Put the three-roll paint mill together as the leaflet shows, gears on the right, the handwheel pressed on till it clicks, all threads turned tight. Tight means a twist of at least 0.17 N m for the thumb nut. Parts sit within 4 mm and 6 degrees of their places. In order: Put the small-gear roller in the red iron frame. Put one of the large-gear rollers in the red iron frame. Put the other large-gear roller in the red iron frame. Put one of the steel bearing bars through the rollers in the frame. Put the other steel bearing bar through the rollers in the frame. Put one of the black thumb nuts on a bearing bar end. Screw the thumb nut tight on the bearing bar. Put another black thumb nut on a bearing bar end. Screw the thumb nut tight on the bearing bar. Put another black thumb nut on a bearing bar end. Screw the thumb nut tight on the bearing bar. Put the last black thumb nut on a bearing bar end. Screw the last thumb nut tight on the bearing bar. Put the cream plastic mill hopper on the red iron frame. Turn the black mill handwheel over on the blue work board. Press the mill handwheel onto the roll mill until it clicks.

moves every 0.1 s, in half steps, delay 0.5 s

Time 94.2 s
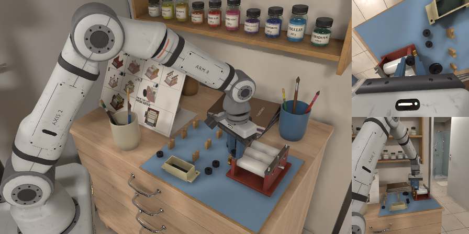C534 R531658424501600500446500584023e455551400

R498500501502614500500
R498500501502614500500
R498500501502606499500
R500500502502594499500
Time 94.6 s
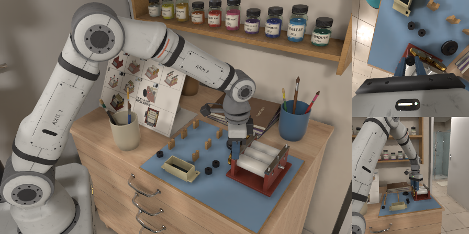C534 R531658424501600499521500598023e456551400

R500500502502580499500
R500500502502568499500
R500500502502554499500
R500500502502542499500
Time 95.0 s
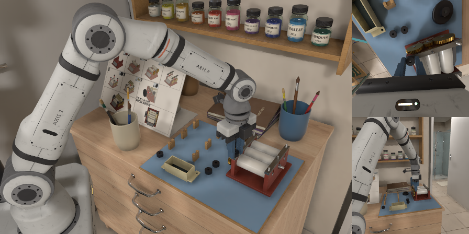C534 R531658424500600499591500543023e456551400

R500500502502534499500
R500500502502526499500
R500500502500518500500
hold
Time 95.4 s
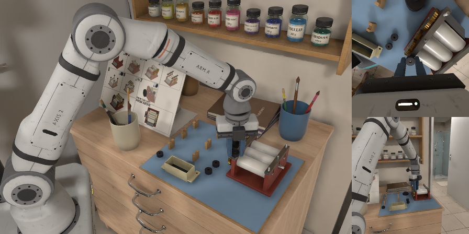C534 R531658424500600499600500498023e456551400

R500500502500506500500
R500500502500506498500
R500500502502506499500
R500500502502506500500
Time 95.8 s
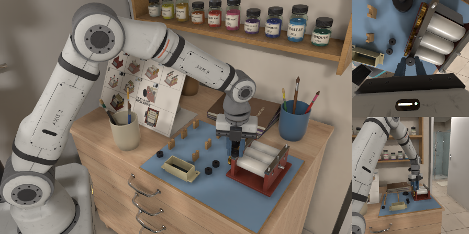C534 R531658424500600500597500478023e456551400

R500500502500506500500
hold
hold
R500500502500502500510
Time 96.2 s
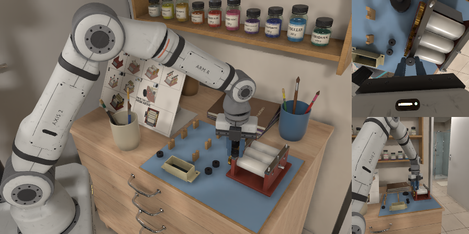C534 R531658424500600500597500475023e456551400

R500500502500502500509
hold
hold
hold
hold
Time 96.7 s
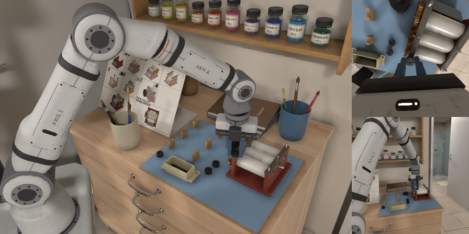C534 R531658424500600500596500473023e456551400

hold
hold
R498488500
R496476501500498500500
R489468503500486500500
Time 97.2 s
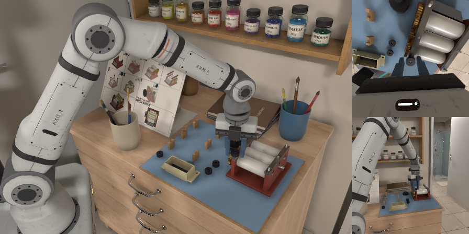C534 R531658424500600500596500473032e456551400

R480470507500472500505
R465476516500454500500
R451486523500440500500
R442496527500428500500
R438504528500422500500
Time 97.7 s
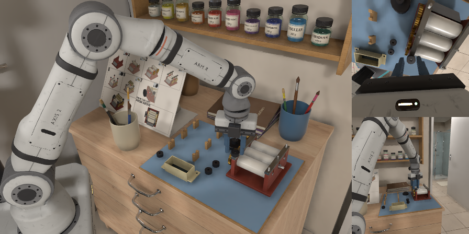C534 R530654424500600500597500477032e453549399

R437510530500420500500
R437512532500420502500
R435514532500420502500
R435514530500418500500
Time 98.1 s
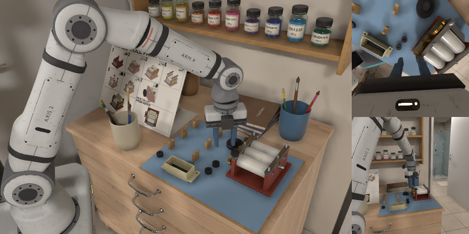C534 R520651429501600500598499520037e445545400

R435514530500418500500
R437516530500420500500
R437518530500420500500
R435520530500420500500
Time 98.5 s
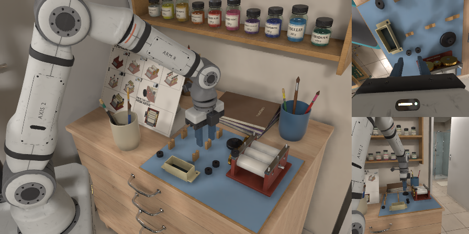C534 R506654435500600500569500572037e438541401

R435522532500420502500
R437522532500420502500
R440522529500422500500
R443524525500428500500
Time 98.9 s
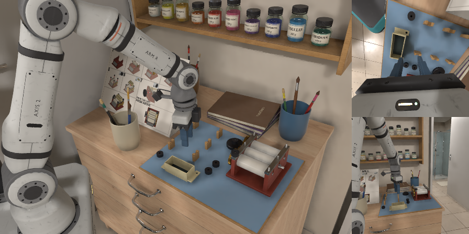C534 R492657441501600500514500599037e431539402

R454524522500440500500
R465520518500456500500
R479510509500476500500
hold
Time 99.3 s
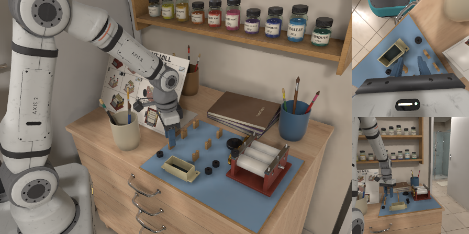C534 R478662448500600500456500590037e427538405

hold
hold
R502512499500500502500
R502528499
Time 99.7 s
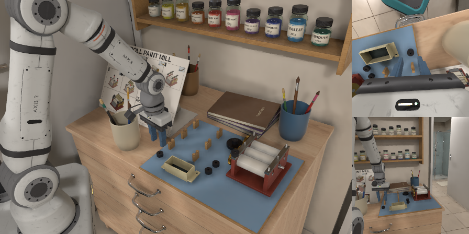C534 R470666451501600500429501570037e426538407

R502538499
R500542498
R500540498
R500534500
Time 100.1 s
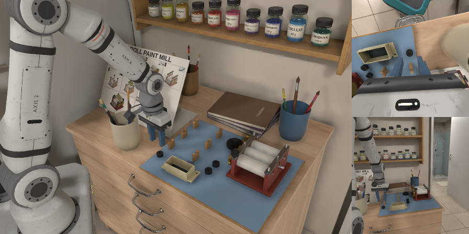C534 R470667451500600500428500569037e426539408

R500526500
R500518500
R500510500
hold
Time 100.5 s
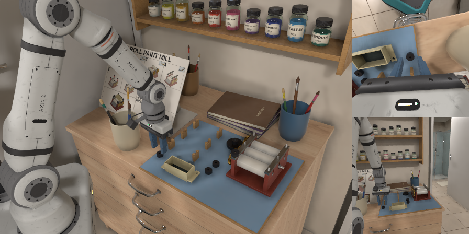C534 R470675451500600500428500569037e430541412

hold
R500498500502500500463
hold
hold
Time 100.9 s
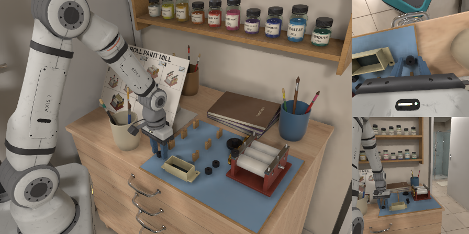C534 R470680451500600500428500569037e434544415

hold
hold
hold
hold
hold
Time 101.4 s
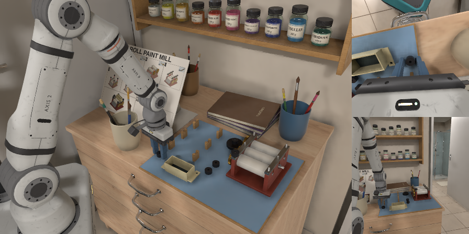C534 R470680451500600501428499569027e434544415

R500490500
R500480500
R504466499500496500500
R510454494498492500500
R526444486498484500500
R543442475500470500500
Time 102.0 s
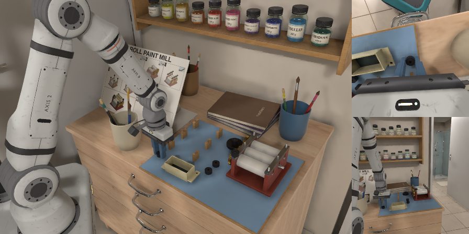C534 R470679451500600501428499569023e434543415

R567446463500456500500
R583452452498446500500
R593460448498438500500
R595466447498434500500
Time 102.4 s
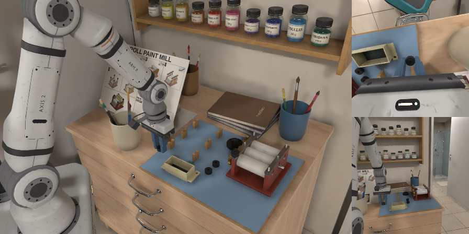C534 R472672450500600500425500566023e430541411

R597470445498434500500
R600472444499432498500
R600476444500432498500
R600478444500432500500
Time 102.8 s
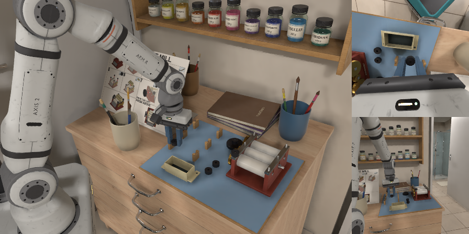C534 R488660442499600500407499536023e430539404

R600482444498432500500
R600486444499432498500
R600490444499430498500
R599496446500432500500
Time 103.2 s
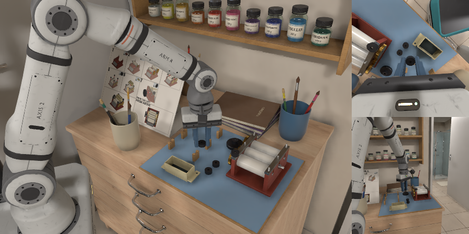C534 R509654430499600500401499485023e439541400

R590506452500440500500
R576512459500448498500
R553516469499462498500
R531516483499478498500
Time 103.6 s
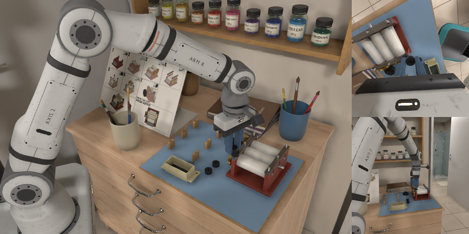C534 R534649417499600500425499433023e454549396

R512510493500490498500
hold
R500500500
hold
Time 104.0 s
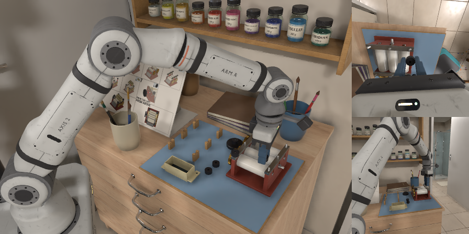C534 R551652408499600500456499410023e466558393

hold
R498504500
R498508500
R498510500
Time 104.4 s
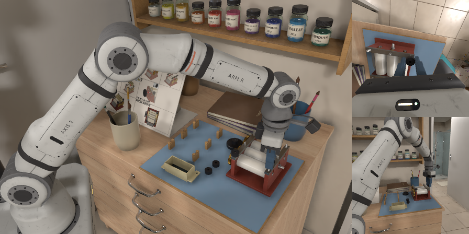C534 R552653407500600500460500408023e468559393

R498508500
R500508500
R500510500
R500510500
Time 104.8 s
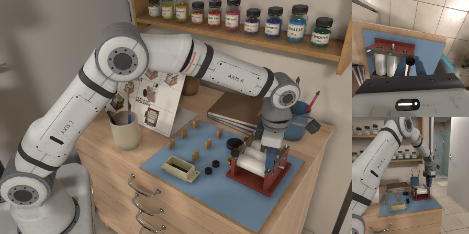C534 R552654407500600500460500408023e468559393

R500510500
hold
hold
hold
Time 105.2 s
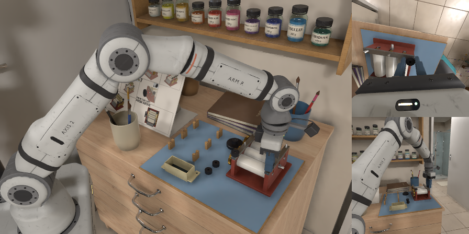C534 R552656407500600500460500408023e468560393

R500500500500546500500
R500500500500592500500
R500500500500608500500
R500500500500610500500
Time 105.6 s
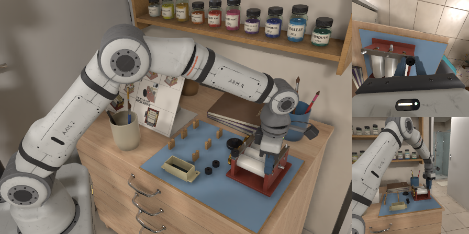C534 R552657407500600500460500408023e469560393

R500500500500610500500
R498500500500610500500
R498500500500610500500
R498500500500612500500
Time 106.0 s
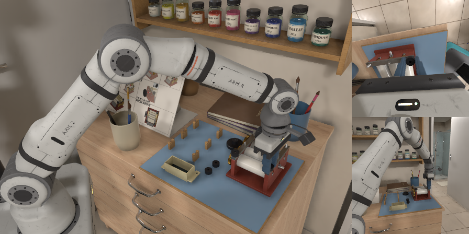C534 R552657407500600500418500442023e469560393

R498500500500612500500
R498500501500610500500
R498500501500610498500
R498500501500610498500
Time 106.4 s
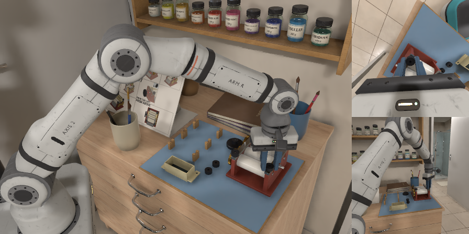C534 R552657407500600500402500521023e469560393

R498500501500610500500
R498500501500610500500
R497500503500612500500
R497500503500612500500
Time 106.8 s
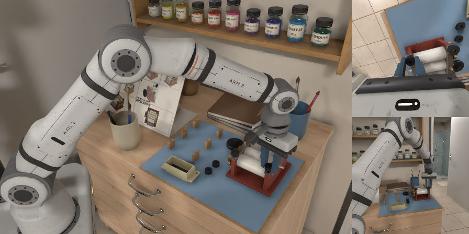C534 R552657407500600500442500581023e469560393

R497500503502610500500
R497500503502610499500
R499500504500610500500
R499500504502610500500
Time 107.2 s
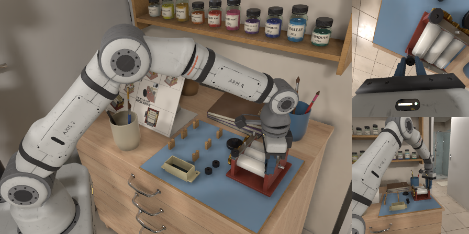C534 R552658407500600499531501595023e469560393

R499500504502610499500
R499500504500610498500
R499500504500612498500
R501500504502612499500
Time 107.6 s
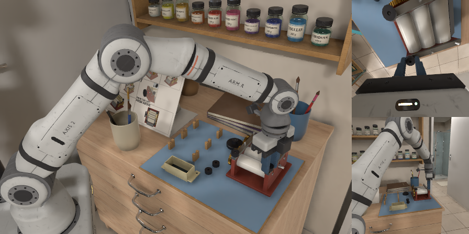C534 R552658407500600499591501541023e469561393

R501500502502610499500
R501500502500602498500
R501500502500564498500
R501500502500524498500
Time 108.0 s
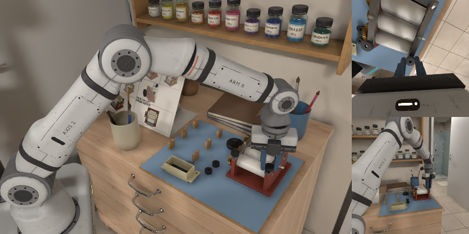C534 R552658407499600499591500459023e469561393

hold
hold
R501500502500498498510
R501500502500498498509
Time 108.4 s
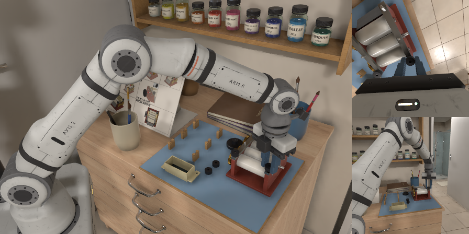C534 R552658407499600500547500412023e469561393

hold
hold
R500498500500492500500
R500498500500454500500
R500500500500414500500
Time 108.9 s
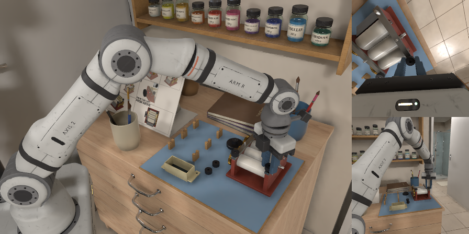C534 R552658407499600500543500410026e469561393

R498500500500396500500
R498500501500392500500
R498498501500392500500
R498500500498392500500
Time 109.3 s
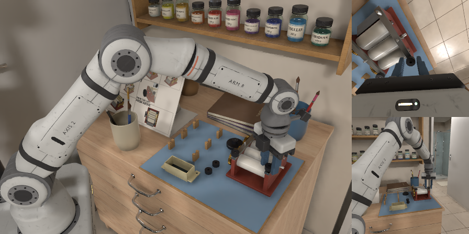C534 R552658408500600500549500413032e469561393

R500500500498392500500
R500500500500392500500
R498500500500392502500
R499500498500392502500
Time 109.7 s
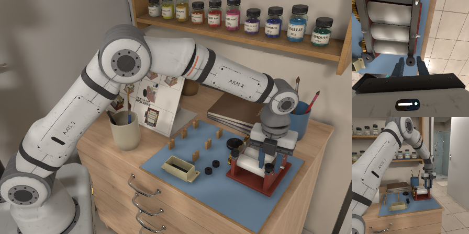C534 R552658408500600500593500463032e469561393

R498500500500392500500
R499500498500392500500
R500498500500392500500
R500500500500392500500
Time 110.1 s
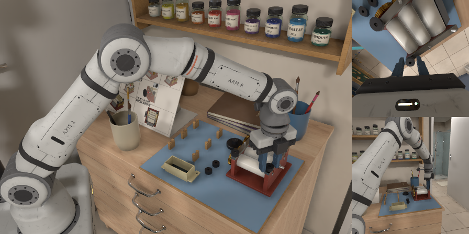C534 R552658408500600500586500551032e469560393

R500500498498392500500
R500498498498392500500
R500498500500392502500
R500500500500392502500
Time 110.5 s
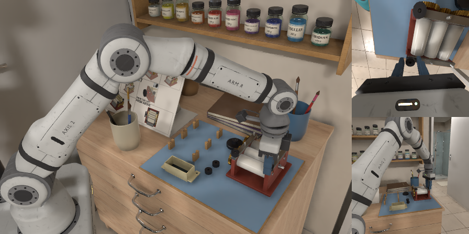C534 R552658407500600500522500598032e469560393

R500500498500392500500
R500500500500390500500
R500500500500390500500
R502500500500392500500
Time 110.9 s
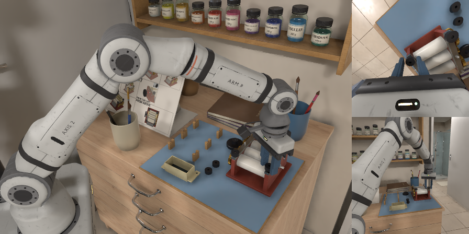C534 R552658407500600500452500588032e469560393

R502498500500392500500
R500498500500392500500
R500500500500392500500
R500500500500392498500
